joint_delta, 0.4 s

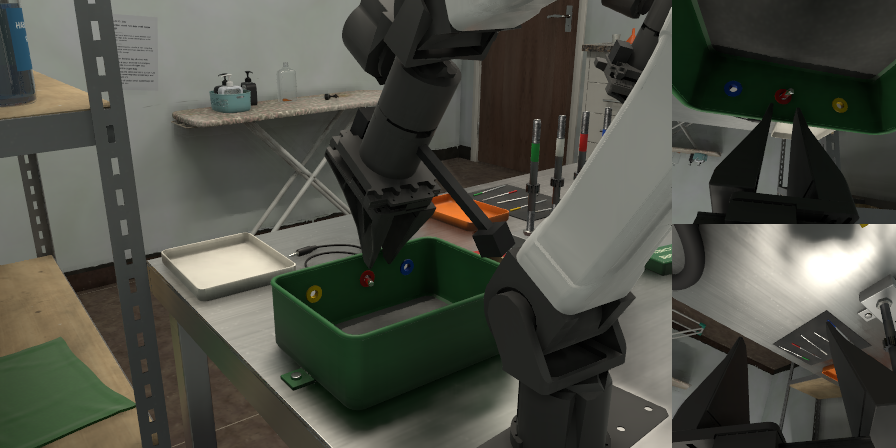R joints 8 -14 119 52 92 -38, 335 -298 119, 40 1 -92, -65 71 -27, 75. L joints 9 -30 140 38 93 2, 289 273 76, 53 -3 -85, 10 100 3, 21. Camera -164 667 313, 76 -57 -32, -61 -79 -3

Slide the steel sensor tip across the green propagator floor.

L504471544452505502499
